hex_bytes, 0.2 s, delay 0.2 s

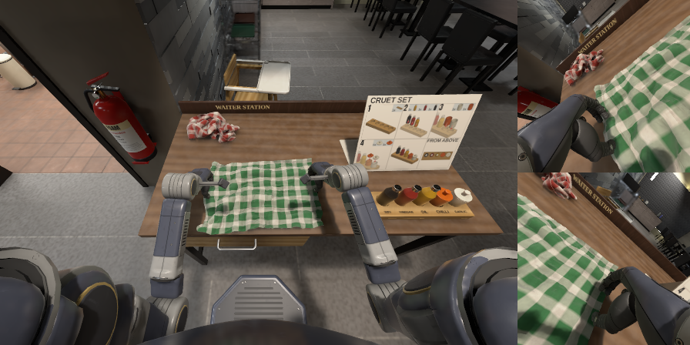R 211 606 381, 0 100 0, -6 0 100, 40, tips 15 19 124, 24 75 126, 6 75 125, -10 40 66, -21 39 59. L -189 607 355, 0 100 -1, 6 -1 -100, 40, tips 15 -19 124, 23 -74 125, 6 -75 125, -10 -40 66, -21 -39 60. Base. Head 0 54. Camera 1452, 0 81 58, 100 0 0

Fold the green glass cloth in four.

7FE8048588008008009588008008008008008008008008008008008008008008007FB80084980080080095E800800800800800800800800800800800800800800800800800800800800
